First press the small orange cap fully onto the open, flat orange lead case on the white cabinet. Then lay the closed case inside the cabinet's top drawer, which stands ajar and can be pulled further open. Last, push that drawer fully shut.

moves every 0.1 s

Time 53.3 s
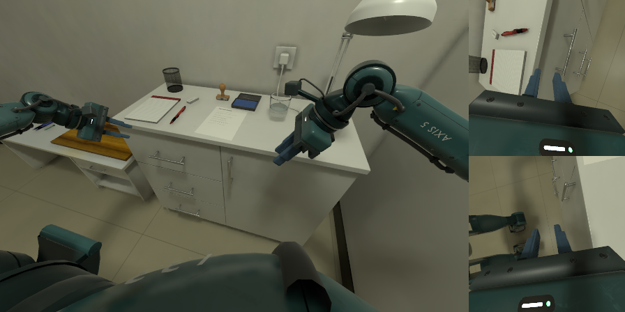C544 R523576325454588514528500596030e603555274 L405593374554570547477566428026e368542273

hold
hold
hold
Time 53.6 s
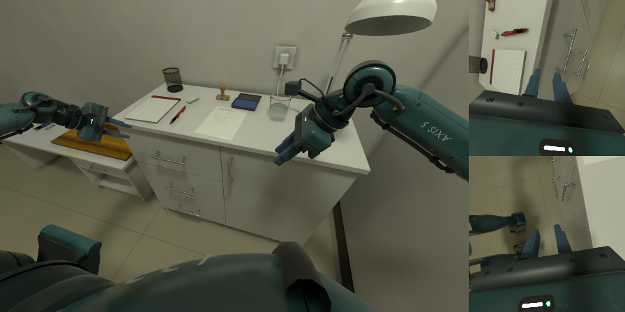C544 R523576325454588514528500596030e603555274 L405593374554570547477566428026e368542273

done
